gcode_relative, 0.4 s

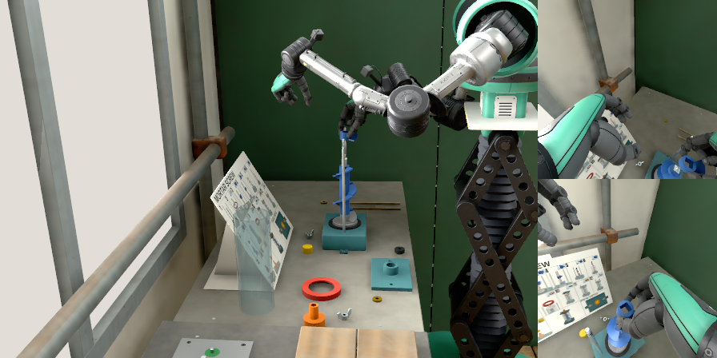R 401 37 340, 36 34 -87, 69 -72 1, 13, tips 15 28 124, 15 68 125, 6 44 64, -10 42 58, -21 41 52. L 522 101 448, -27 -46 -84, -85 53 -2, 45, tips 15 -17 124, 24 -77 125, 6 -76 125, -10 -40 66, -22 -39 60. Base. Camera 165 1783 795, 25 -91 -32, -97 -25 -5

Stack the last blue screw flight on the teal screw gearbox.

T1 G91 G1 X3.4 Y-0.6 Z-26.0 A0.3 B0.0 C-3.1 S0.0
T2 G91 G1 X0.0 Y0.0 Z0.0 A0.0 B0.0 C0.0 S44.3
